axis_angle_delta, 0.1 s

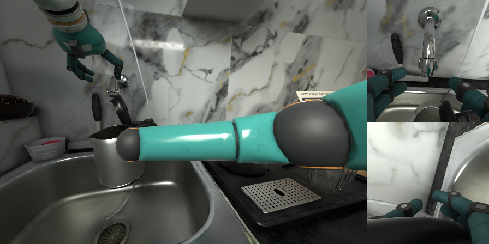R 682 -27 70, 93 -23 -30, -36 -31 -88, 19, tips 0 -16 143, 12 15 145, -12 25 147. L 634 127 303, 85 -1 -52, -1 -100 1, 58, tips 0 38 145, 12 -37 146, -12 -37 146. Base. Head -13 12. Camera 200 -21 243, 95 -22 -21, -22 -97 0

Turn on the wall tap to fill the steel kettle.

right position: -0.1 0.1 0.2; rotation: 0.91 0.41 0.01 3.2; gripper: 0.4; thumb: 0.0 0.0 0.0; index: 0.0 0.0 0.0; middle: 0.0 -0.9 -0.2
left position: -0.1 0.0 0.1; rotation: 0.36 -0.93 -0.09 0.1; gripper: 5.9; thumb: 0.0 0.1 0.0; index: 0.0 0.0 0.0; middle: 0.0 0.0 0.0
